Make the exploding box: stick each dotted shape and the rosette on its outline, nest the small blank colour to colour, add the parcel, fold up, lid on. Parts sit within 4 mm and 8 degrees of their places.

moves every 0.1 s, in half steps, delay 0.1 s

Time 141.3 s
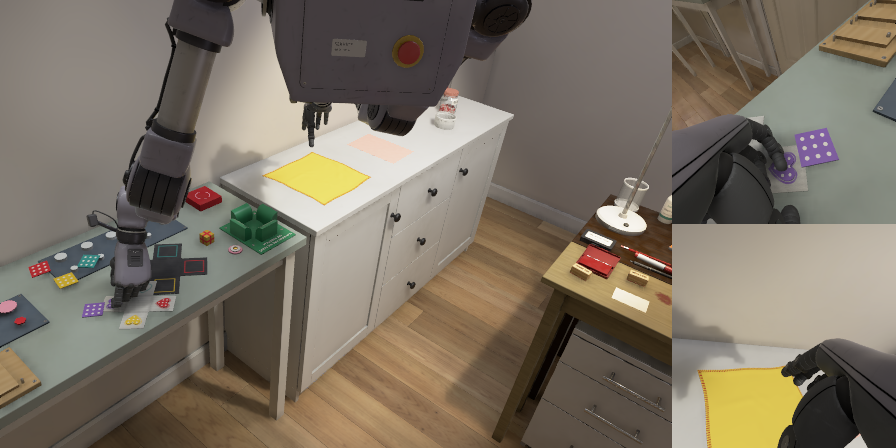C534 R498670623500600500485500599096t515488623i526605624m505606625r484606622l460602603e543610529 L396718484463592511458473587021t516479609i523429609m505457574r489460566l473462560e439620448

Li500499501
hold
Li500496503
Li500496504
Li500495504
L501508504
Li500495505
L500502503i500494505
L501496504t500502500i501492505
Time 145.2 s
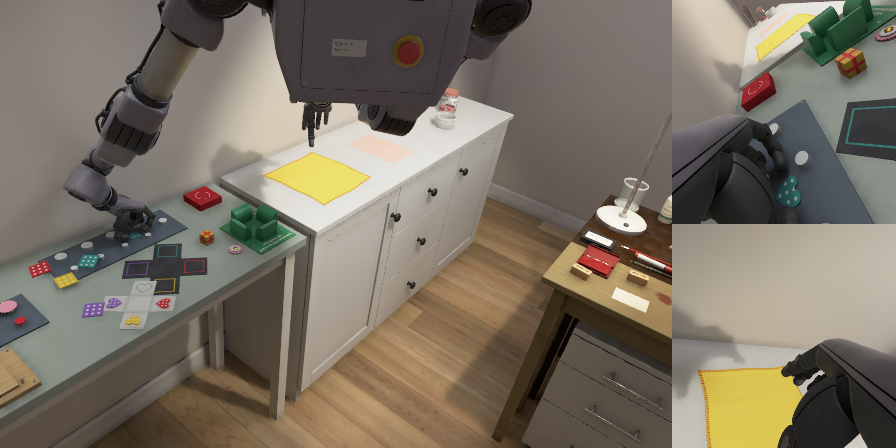C534 R498670623500600500485500599096t515488623i526605624m505606625r484606622l460602603e543610529 L388718542500600500449500414024t516481609i523427610m505457574r489460566l473462560e416611487

L501504499
Lt499500500
hold
Lt499497500i499503500
Lt500495500i500505500
hold
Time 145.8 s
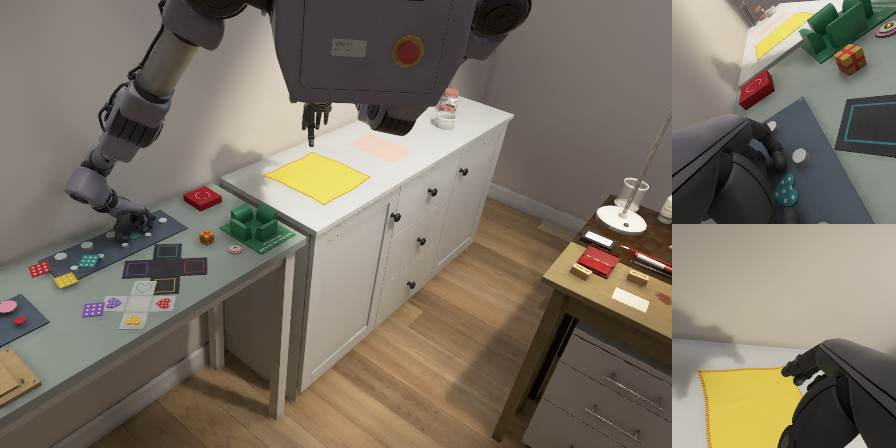C534 R498670623500600500485500599096t515488623i526605624m505606625r484606622l460602603e543610529 L388719542500600500449500414022t515480608i523428609m505457574r489460566l473462560e416610491

Li499504500
Li500504501
Li500504501
Lt500498501i500504501
Lt500497500i500505500
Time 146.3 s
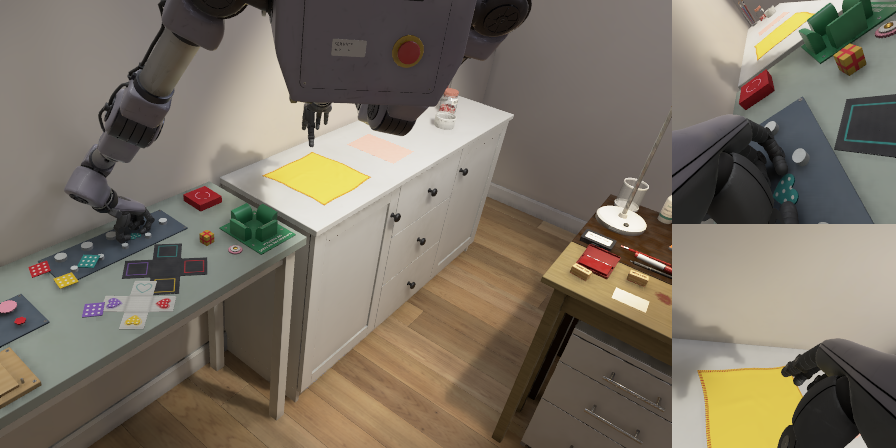C534 R498670623500600500485500599096t515488623i526605624m505606625r484606622l460602603e543610529 L388719542500600500449500414014t516475608i522436609m505457574r489460566l473462560e416610491

Lt500496500i500505500
Lt500499499i500502499
Lt500496499i500504498m500500497r500500498l500500498
Lr500500497
Lm500500497l500500497
Lt500497499m500500497r500500497
hold
Lm500500497r500500497l500500498
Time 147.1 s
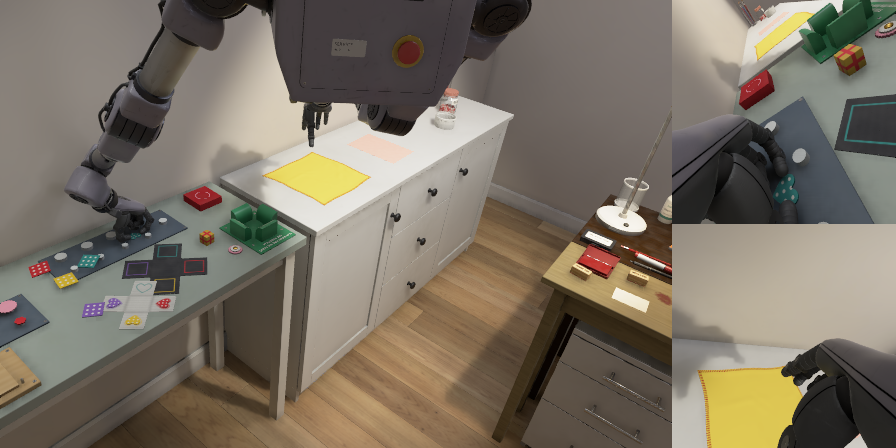C534 R498670623500600500485500599096t515488623i526605624m505606625r484606622l460602603e543610529 L388719542500600500449500414013t516474608i522436609m505457570r489460562l473462556e416610491

hold
L501500499m500500497r500499497l500500498
L500496497
L500490497m500499498l500499498
L499482499m500499498r500499499
L500476497500496500500
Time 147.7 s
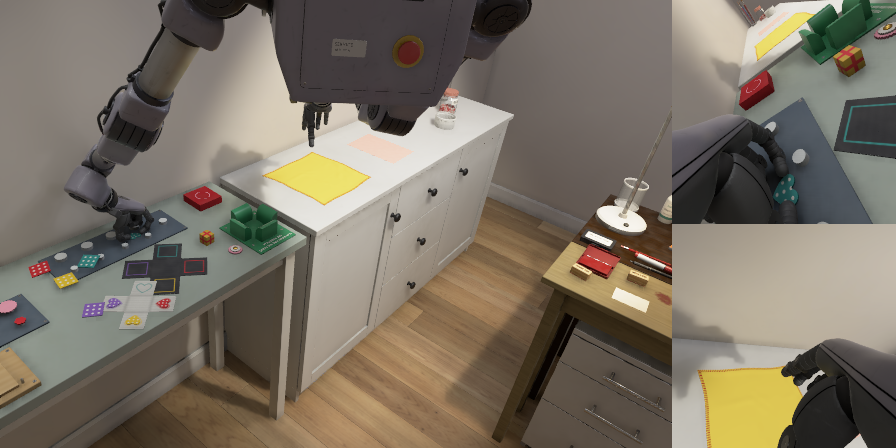C534 R498670623500600500485500599096t515488623i526605624m505606625r484606622l460602603e543610529 L388718542500600500449500414013t515474608i522436609m505457566r488459558l473462554e416611487

L503476492500488500500
L508476479500474500500l500499499
L514480465500456500500
L520484454500440500500
L523490451500432500500
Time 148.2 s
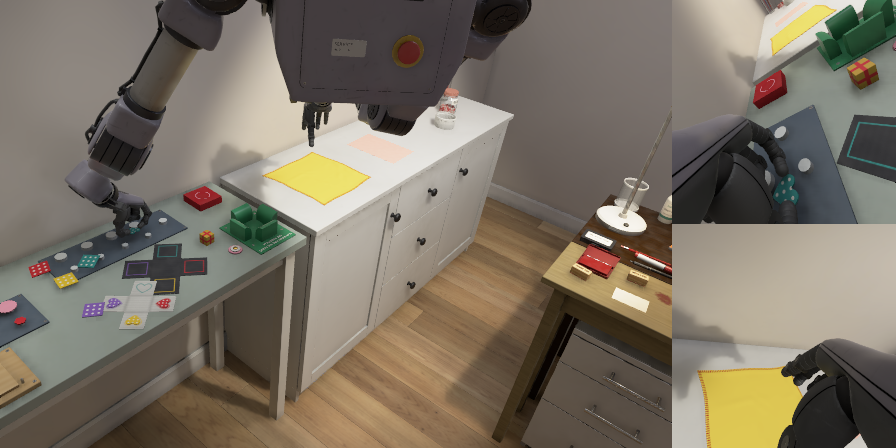C534 R498670623500600500485500599096t515488623i526605624m505606625r484606622l460602603e543610529 L390712538500600499465499406014t515474608i522436609m505456564r488458558l472461552e417614466

L523494451500430500500
L522498453503432500500
L520500454503436500500
L519500456501438501500
L519500456500438500500
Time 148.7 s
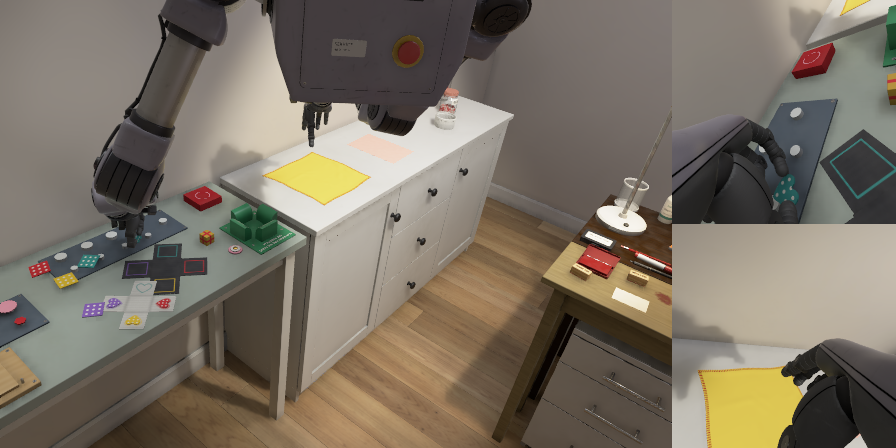C534 R498670623500600500485500599096t515488623i526605624m505606625r484606622l460602603e543610529 L394710527501600500517500402014t515474608i522436609m505456564r488458558l472461552e430615443

L520504457500438500500
L520506454500436500500
L521506451501432501500
L521504446501428501500
L522504447500426500500
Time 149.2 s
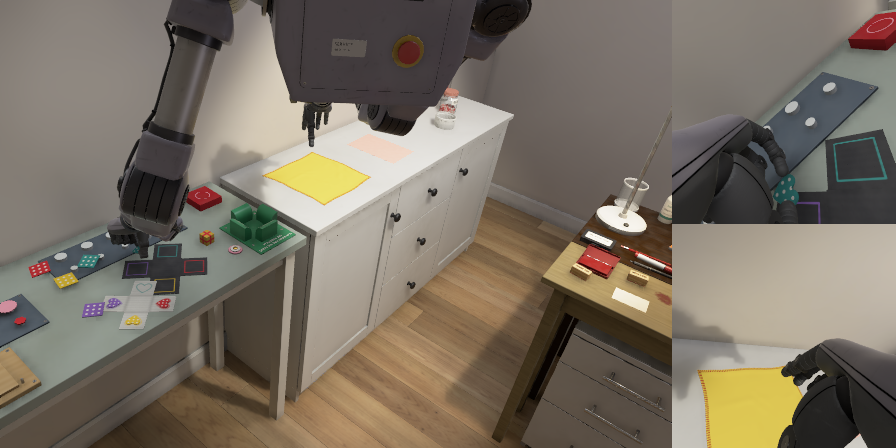C534 R498670623500600500485500599096t515488623i526605624m505606625r484606622l460602603e543610529 L400710514501600501571499429014t515474608i522436609m505456564r488458558l472461552e442616435

L522504450500426500500
L522506450500426500500
L521508449500428500500
L521508449500430500500
L520508454500436500500
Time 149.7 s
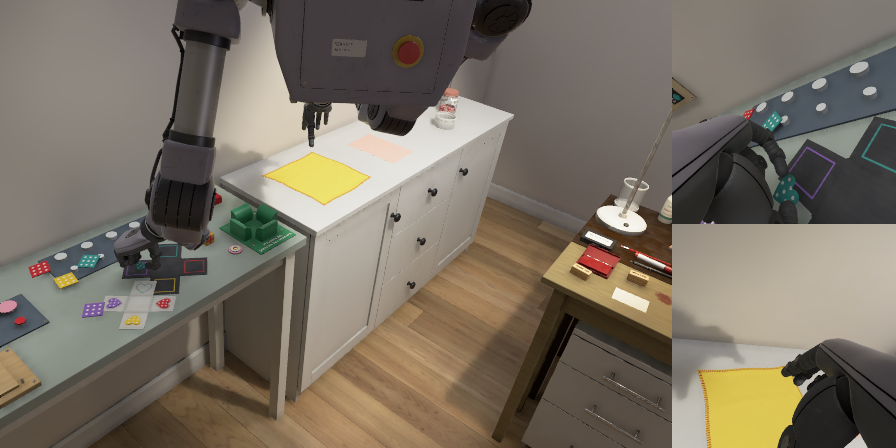C534 R498670623500600500485500599096t515488623i526605624m505606625r484606622l460602603e543610529 L405711502501600502598500480014t515474608i522436609m505456564r488458558l472461552e453617433

L516510464500448500500
L511512476500464500500
L505508487499482499500
L503504494499492499500
hold
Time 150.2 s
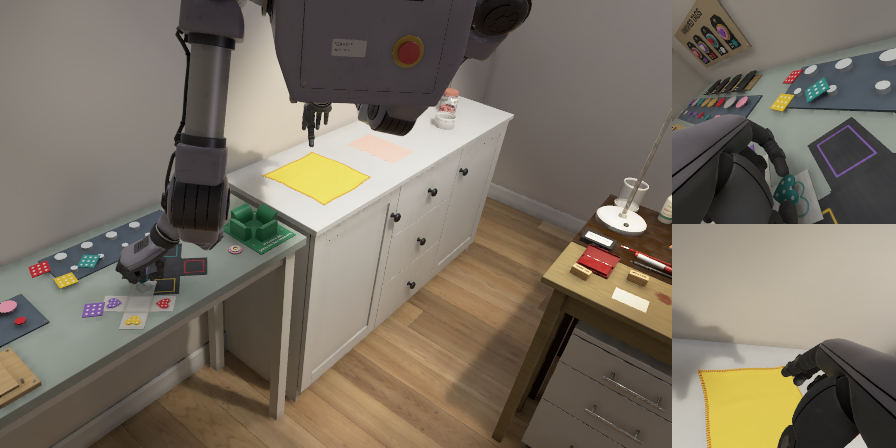C534 R498670623500600500485500599096t515488623i526605624m505606625r484606622l460602603e543610529 L409713493500600503597500526014t515474608i522436609m505456564r488458558l472461552e458619435

hold
L500502500500502500500
L499512499500504500500
L500520497500504500500
L500524497
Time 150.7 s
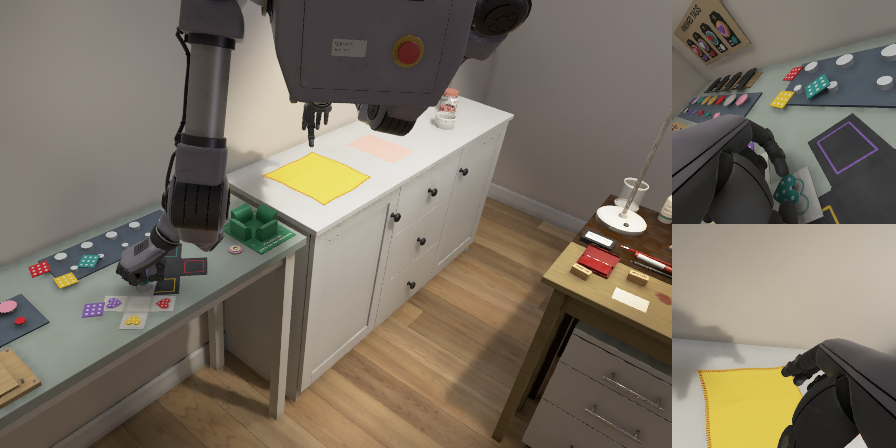C534 R498670623500600500485500599096t515488623i526605624m505606625r484606622l460602603e543610529 L409715492500600502597499525014t515474608i522436609m505456564r488458558l472461552e458619436

L500520500
L500514500
L500510500i500503499
Lt500499500i500501500
Lt500501500i500499500
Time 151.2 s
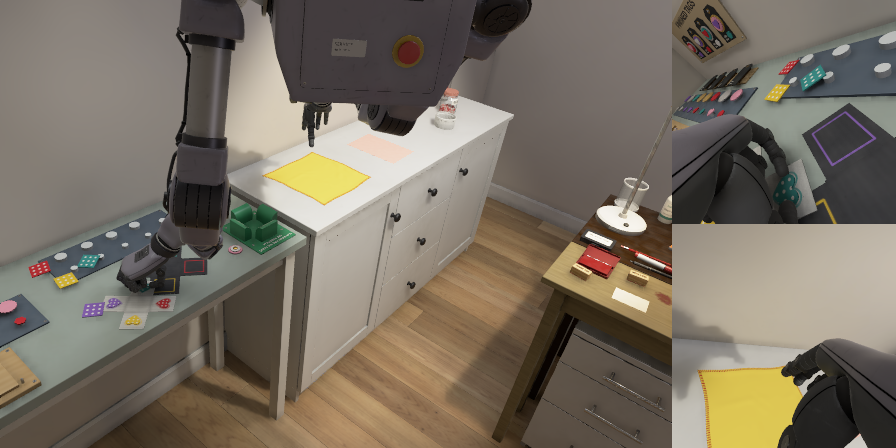C534 R498670623500600500485500599096t515488623i526605624m505606625r484606622l460602603e543610529 L409719492500600502597499525014t515474608i522436610m505456564r488458558l472461552e458620438

hold
Lt500502500i500499500
Lt500502500i500498500
Lt500504500i500496500
Lt500506501i500495500
Lt500504500
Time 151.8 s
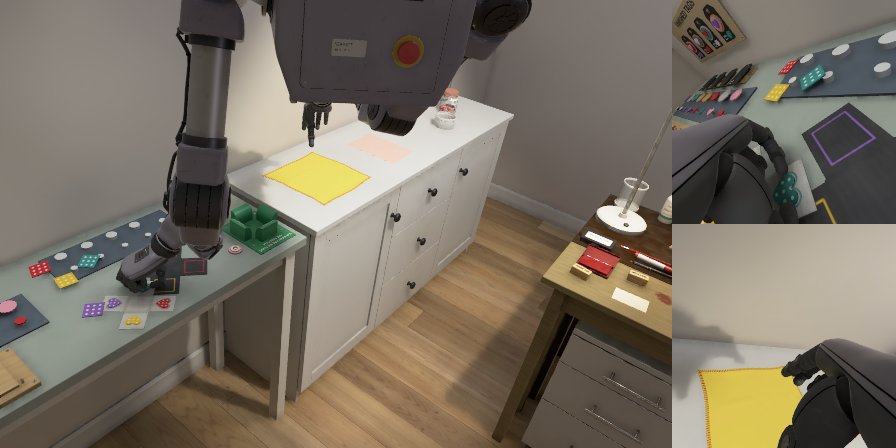C534 R498670623500600500485500599096t515488623i526605624m505606625r484606622l460602603e543610529 L409719492500600502597499525017t515477608i523434610m505456564r488458558l472461552e458620439

hold
L500500500
L500494500
L501486499501500499500
L511486498503500486500t500499500i500499500m500501504r500501504l500501503
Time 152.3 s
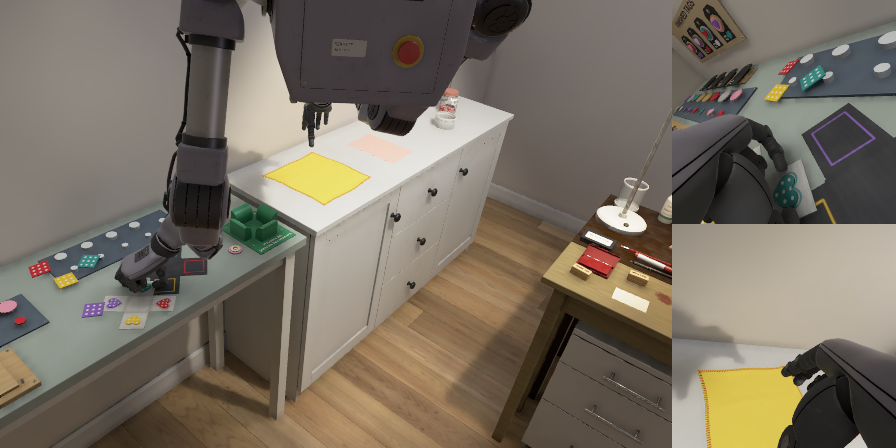C534 R498670623500600500485500599096t515488623i526605624m505606625r484606622l460602603e543610529 L409719492500600502597499525023t515480608i523430610m505456564r488458558l472461552e458620438

L521492497507502475500t500498500m500500506r500501505l500501505
L527494497509502468500m500500506r500501506l500502505
L529496496507502469500m500500506r500501505l500501504
L519498497505500479500l500501503
Ll500500502
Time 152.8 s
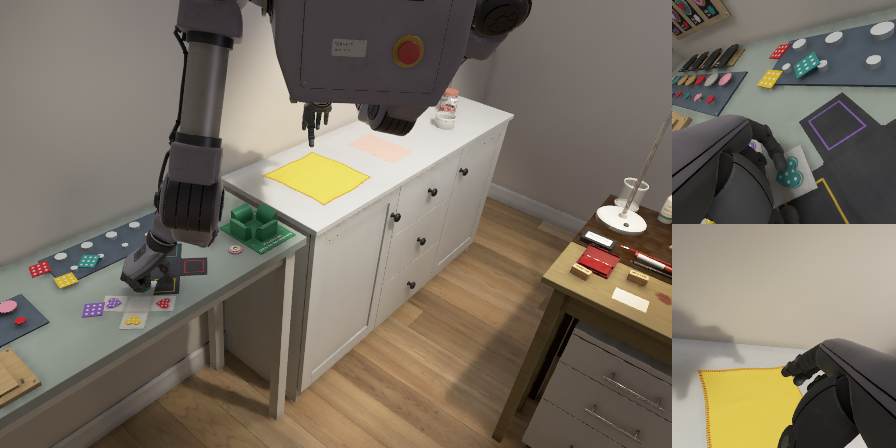C534 R498670623500600500485500599096t515488623i526605624m505606625r484606622l460602603e543610529 L415716492520598507595479523021t515479608i523429610m505456571r489460564l473462557e456617432

Lm500500501r500500501
Lm500500501
hold
L499502501
L500506503
L501510501
L500512500
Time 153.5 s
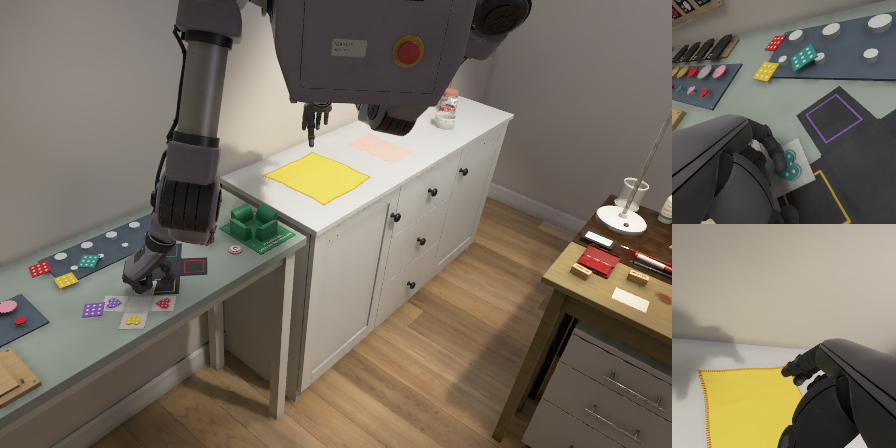C534 R498670623500600500485500599096t515488623i526605624m505606625r484606622l460602603e543610529 L416717492523597508594475523021t515478608i523429610m505456574r489460566l473463559e455617432

hold
L503506500
Li500497502
hold
Li500496502
Li500496503
hold
L503500500i500496503
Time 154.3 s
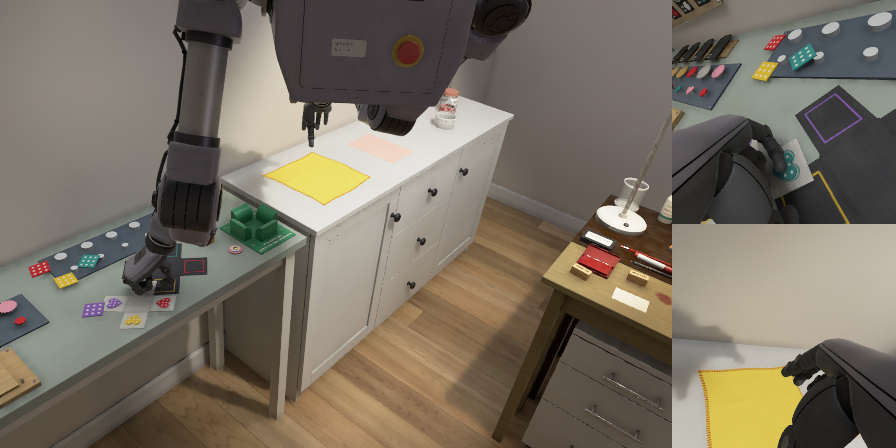C534 R497670623500600500485500599096t515488623i526605624m505606625r484606622l460602603e543610529 L416718492522597508594476523020t515478608i523431608m505456574r489460566l473463559e455617433

L504492499i500495503
L501478499
L500464500
L500458500i500502499
L500464500
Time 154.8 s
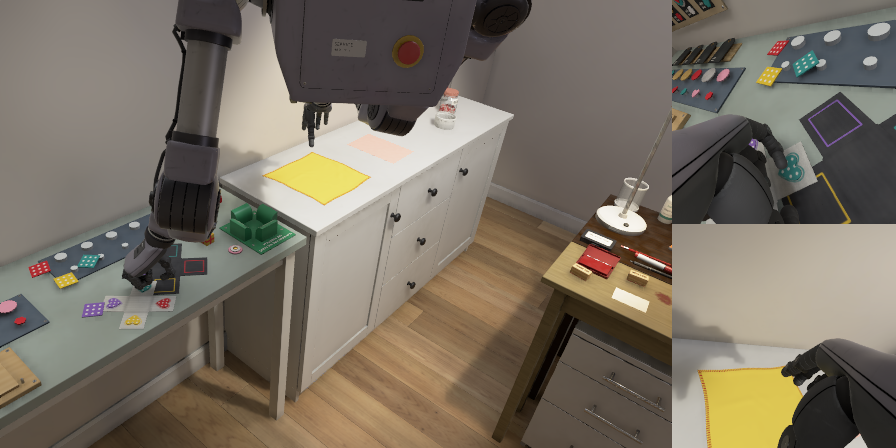C534 R498670623500600500485500599096t515488623i526605624m505606625r484606622l460602603e543610529 L416712492523597509594476523022t515478608i523426611m505456574r489460566l473463559e455616430

L500478500
Li500501499
hold
hold
B500500499
B499501492
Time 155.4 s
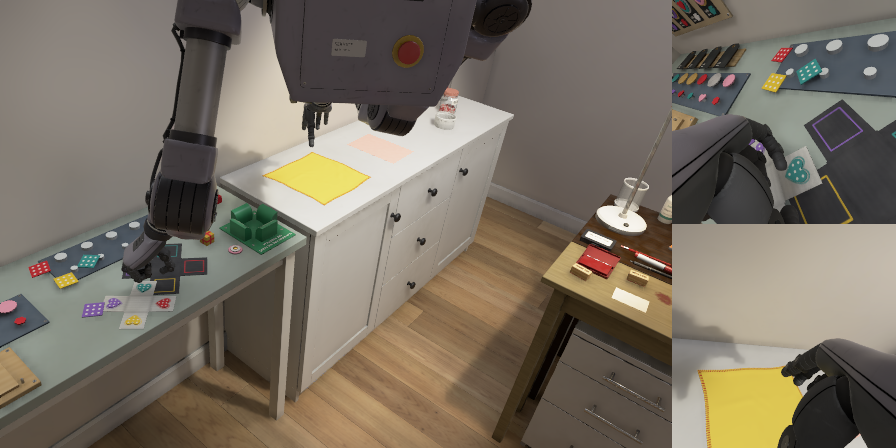C534 R498670623500600500485500599096t515488623i526605624m505606625r484606622l460602603e543610529 L416709492523597508594475523021t515478608i523429610m505456574r489460566l473463559e455614427

B496502480
B493503464
B490504450
B488506437
B487507430
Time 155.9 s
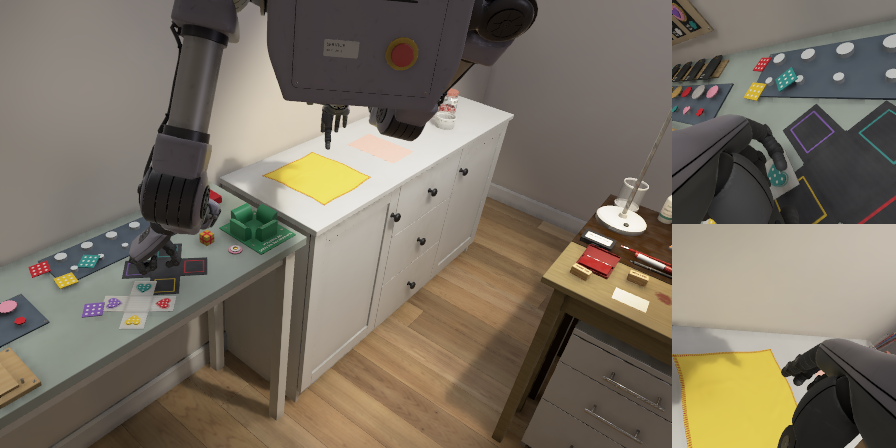C534 R514670621500600500496500600096t515488623i526605624m505606625r484606622l460602603e548610524 L418709500524597506596475513021t515478608i523429610m505456574r489460566l473463559e450614431

B486508423
B486508422
B486507425
B487506430
B489506438
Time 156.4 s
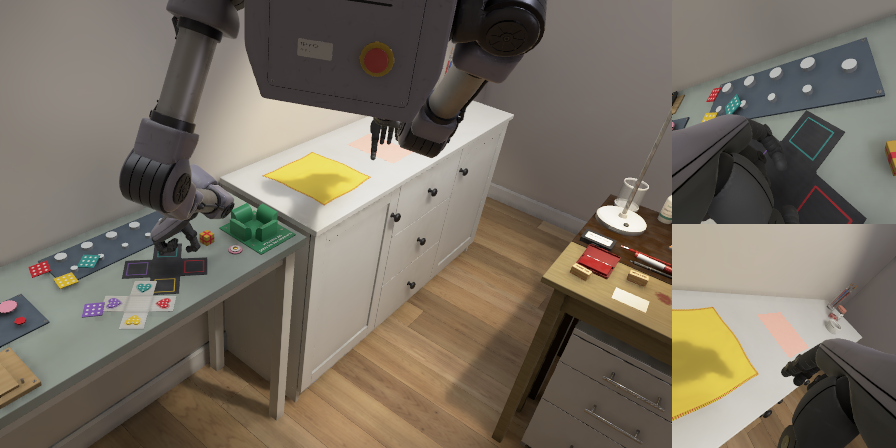C534 R551670610500600500522500597096t515488623i526605624m505606625r484606622l460602603e558610507 L427709518525597499596475487021t515478608i523429610m505456574r489460566l473463559e440614442

B491505451
B493504464
B496502479
hold
hold
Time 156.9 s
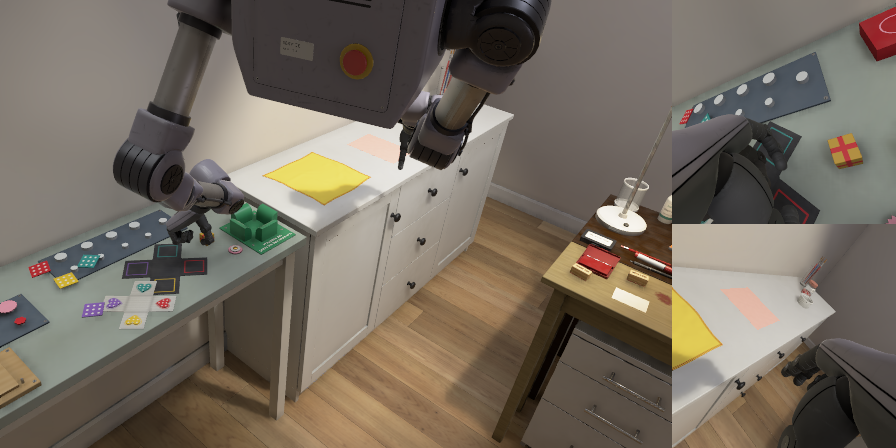C534 R569670600500600500536500593096t515488623i526605624m505606625r484606622l460602603e562610495 L433709525524597496593475474021t515478608i523429610m505456574r489460566l473463559e435614451

hold
hold
hold
L508498503500508503500t500502500i500498500
L518494508501518504500t500505500i500495500
L536494519504534510500t500506501i500494501
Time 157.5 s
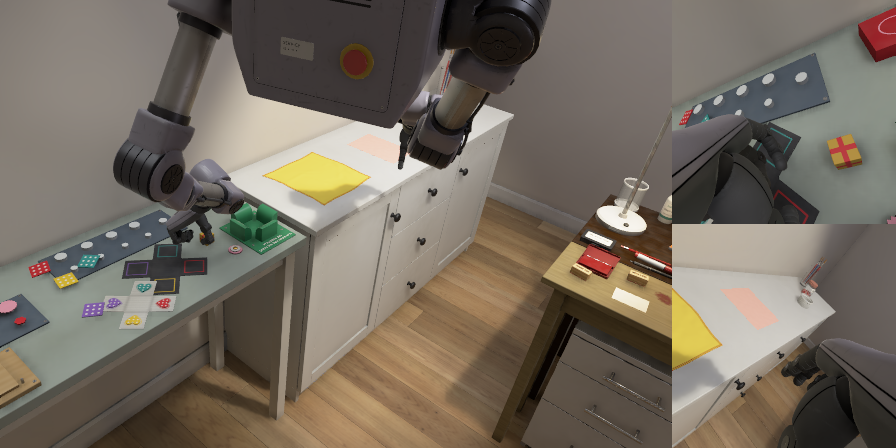C534 R568670600500600500536500593096t515488623i526605624m505606625r484606622l460602603e562610496 L433708526524597495593476472021t515479608i523428610m505456574r489460566l473463559e435614451

L550496525505548514500t500505501
L565498530508560517500
L568500530511564517500
L565510530513564518500
L558520525512558513500
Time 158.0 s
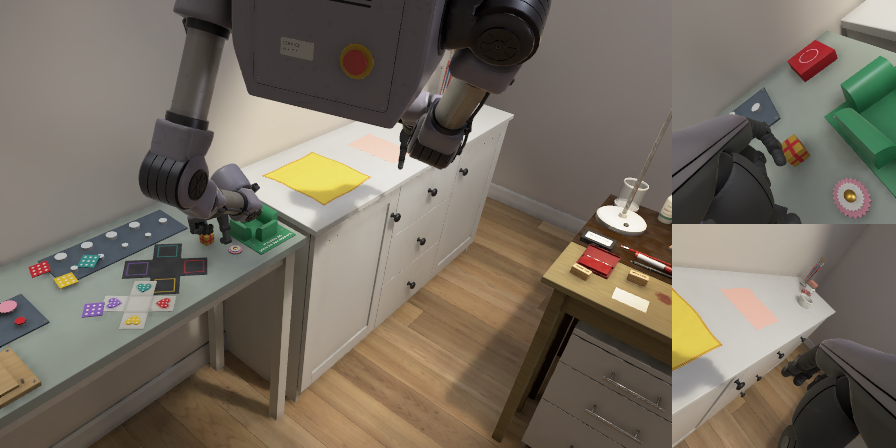C534 R569670600500600500536500593096t515488623i526605624m505606625r484606622l460602603e562610496 L446707532509599494575489435031t515485609i524422611m505456574r489460566l473463559e447617449

L544526519511544509500
L528526513508528503500
L513518505
L503506500501504499500
L500500500
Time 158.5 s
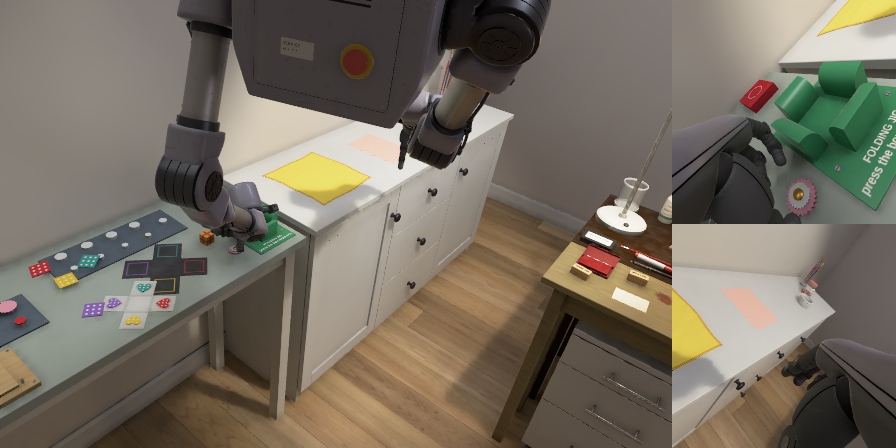C534 R569670600500600500536500593096t515488623i526605624m505606625r484606622l460602603e562610496 L455713536500600500550500413031t515485609i524422611m505456574r489460566l473463559e451618451

hold
hold
hold
L499512501
L497522503
L497526503
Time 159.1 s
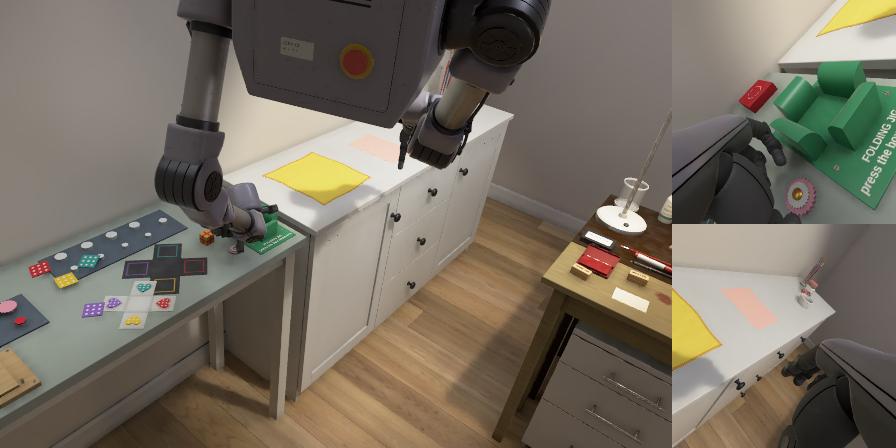C534 R569670600500600500536500593096t515488623i526605624m505606625r484606622l460602603e562610496 L455714536500600500549500413031t515485609i524422611m505456574r489460566l473463559e451618451

L497524500
L499520499
L500512500
L501506501
hold
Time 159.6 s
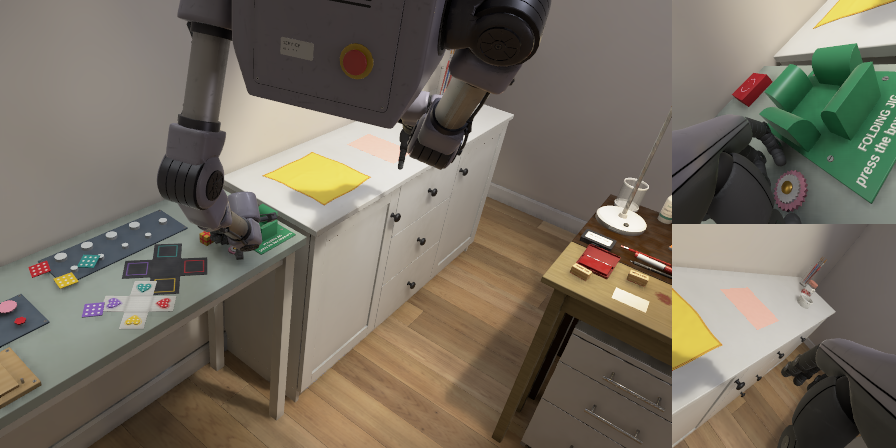C534 R569670600500600500536500593096t515488623i526605624m505606625r484606622l460602603e562610495 L455719537500600500549500413031t515485609i524422611m505456574r489460566l473463559e451620454

hold
Lt500499499i500501499
Lt500495499i499504499
hold
Lt500496500i499505500
Lt500495500i499505500
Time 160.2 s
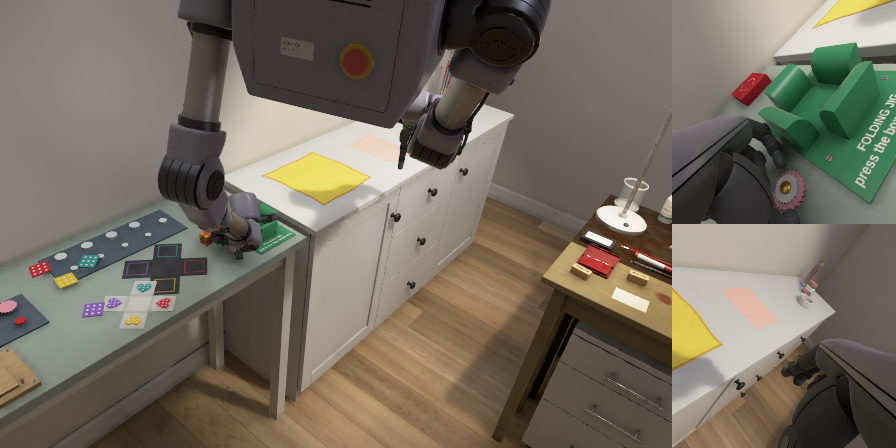C534 R569670600500600500536500593096t515488623i526605624m505606625r484606622l460602603e562610496 L455719537500600500549500413025t515481608i523426610m505456574r489460566l473463559e451620455

Li499505500
Li499505500
Lt500498500i499505500
Lt501500499i500502499m500500499
Lt501498499i500503498m500500497r500500497l500500498
hold
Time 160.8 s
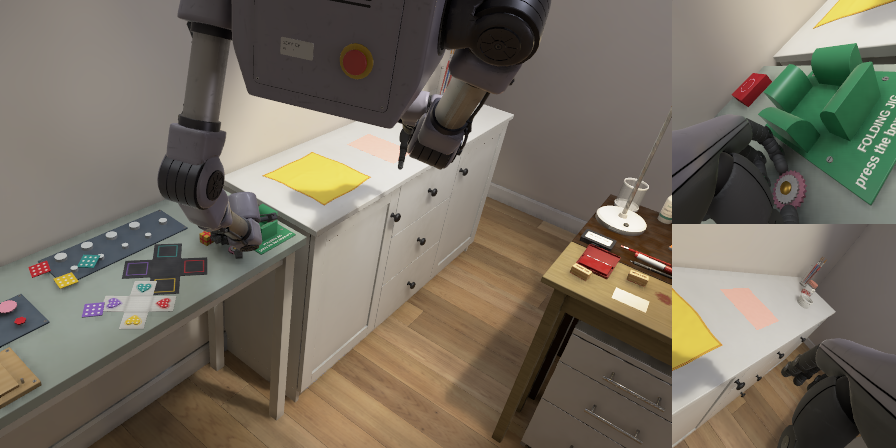C534 R569670600500600500536500593096t515488623i526605624m505606625r484606622l460602603e562610496 L455719537500600500549500413019t515478608i523432610m505456574r489460566l473463559e451620455

Lt500496499i499505499m500500497r500500497l500500497
Lt500495499m500500497r500500497
Lm500500497r500500497l500500498
Lm500500497l500500498
Li500506498m500500497r500500497l500500498
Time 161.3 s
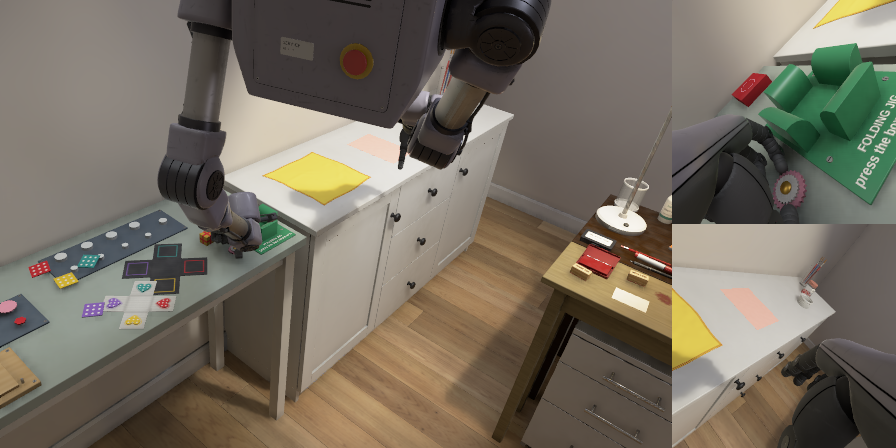C534 R569670600500600500536500593096t515488623i526605624m505606625r484606622l460602603e562610496 L455719537500600500549500413019t515478609i523432610m505456569r489460561l473462556e451620455

L499496499
L499490499m500500497r500499497l500499498
L500484500
L500474503
L494452514501496501500m500499498r500499499l500499498
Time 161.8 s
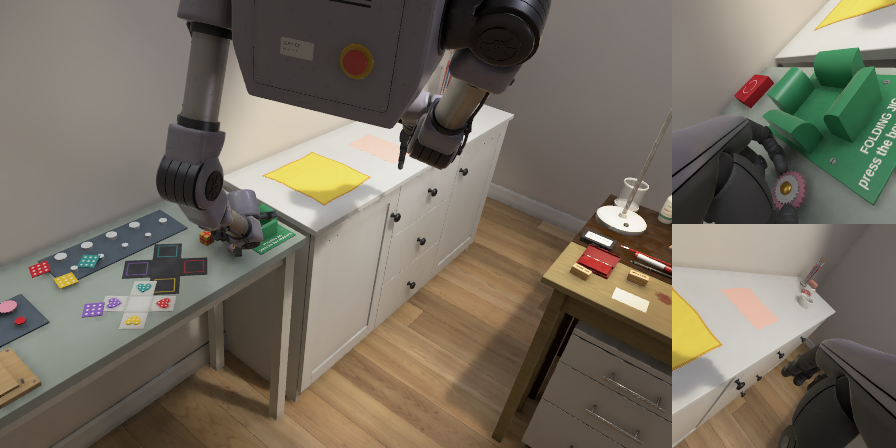C534 R569670600500600500536500593096t515488623i526605624m505606625r484606622l460602603e562610496 L455717537500600500549500413019t515478609i523432610m505456565r488459557l473462553e451619453

L483432526501492501500
L469422552500486500500
L456426576500482500500r500498499l500499499
L445454597500478500500
L440488604499474501500
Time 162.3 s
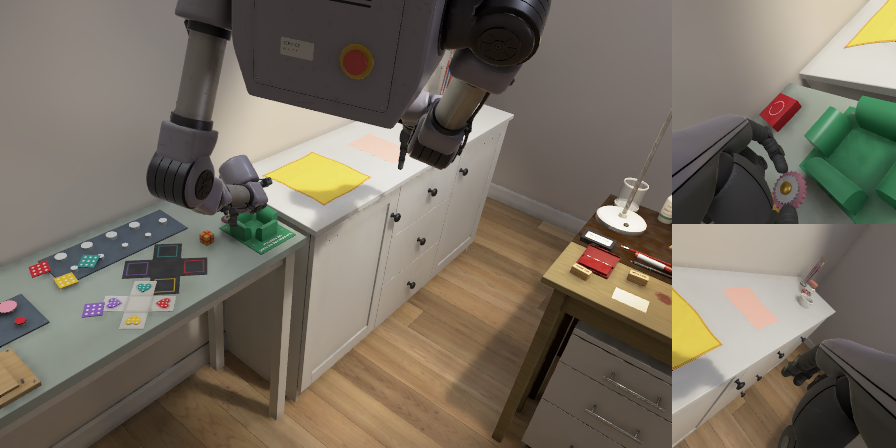C534 R569670600500600500536500593096t515488623i526605624m505606625r484606622l460602603e562610495 L448700549500600501558500419019t515478609i523432610m505455563r488457556l472460551e447619454

L437504609499472501500
L437508609501472501500
L437512606501472501500
L437516603499474501500
L443516598499476501500
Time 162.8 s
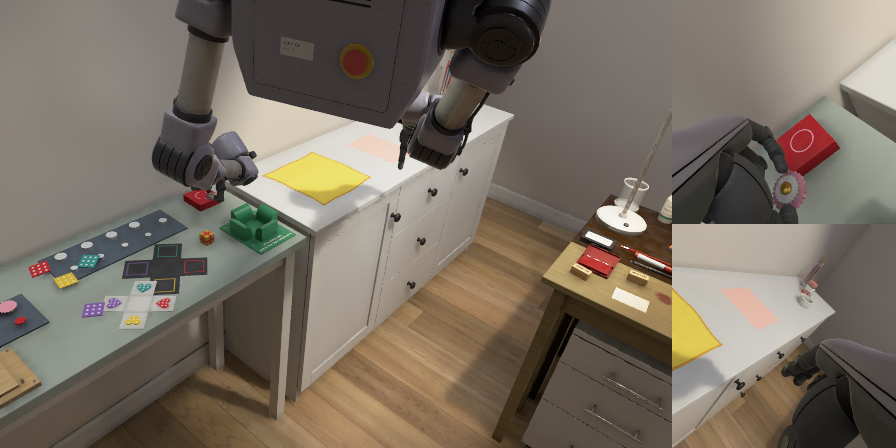C534 R569670600500600500536500593096t515488623i526605624m505606625r484606622l460602603e562610495 L432702576500600500576500435019t515478609i523432610m505455563r488457556l472460551e441623481

L448518588501478501500
L462522565501482501500
L476524539500490500500
L491516517500496500500
hold
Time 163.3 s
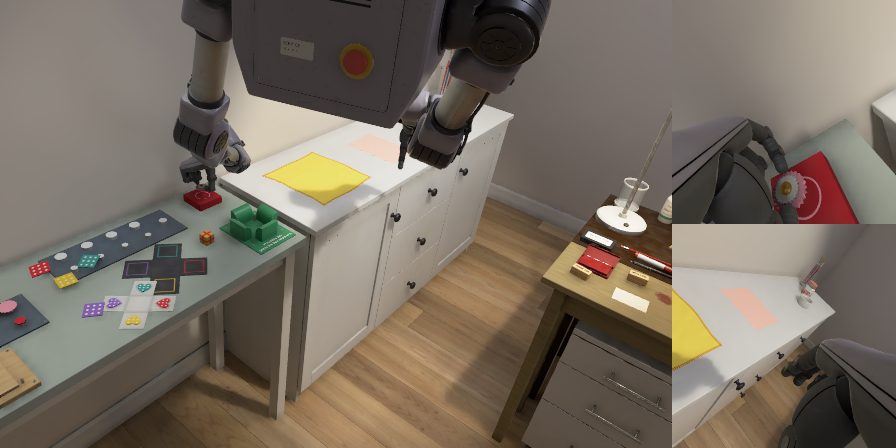C534 R569670600500600500536500593096t515488623i526605624m505606625r484606622l460602603e562610495 L422707593500600500585500447019t515478609i523432610m505455563r488457556l472460551e444621506

hold
hold
L501514499
L501526499
L503530497
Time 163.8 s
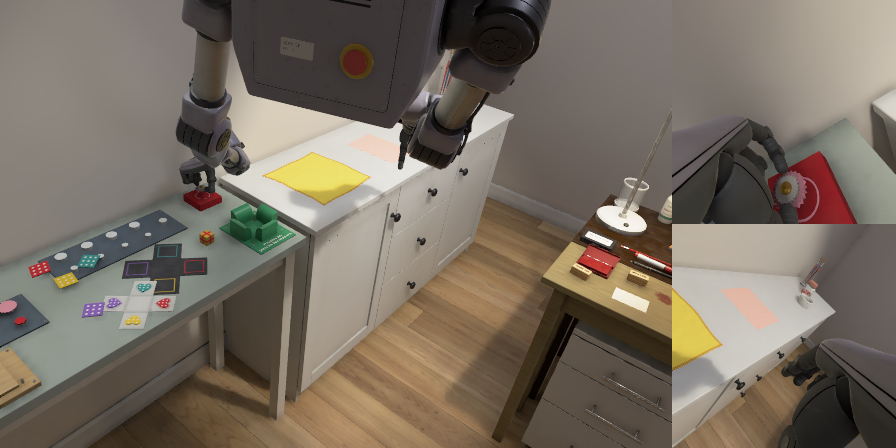C534 R569670600500600500536500593096t515488623i526605624m505606625r484606622l460602603e562610496 L421709593500600500585500447019t515478609i523432610m505455563r488457556l472460551e445621508

L501522499
L499514499
L499508501
hold
L500502500
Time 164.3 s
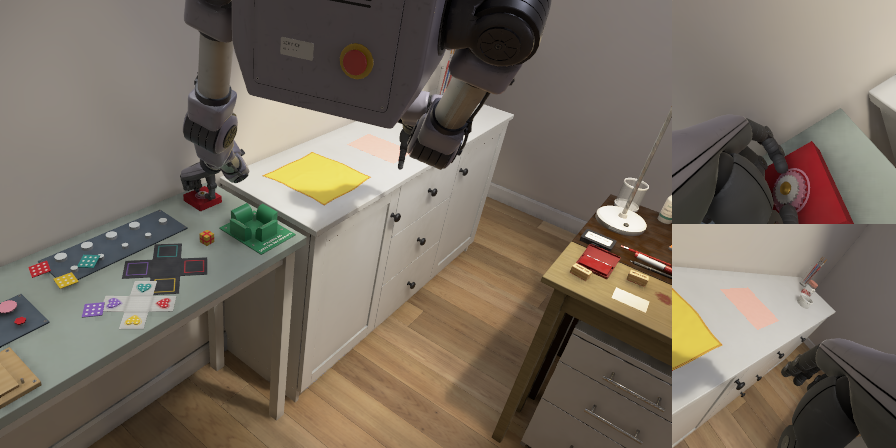C534 R569670600500600500536500593096t515488623i526605624m505606625r484606622l460602603e562610495 L422714593500600500585500447019t514478609i523432610m505455563r488457556l472460551e448620512

hold
hold
L501506499
L501510499
Lt502495498
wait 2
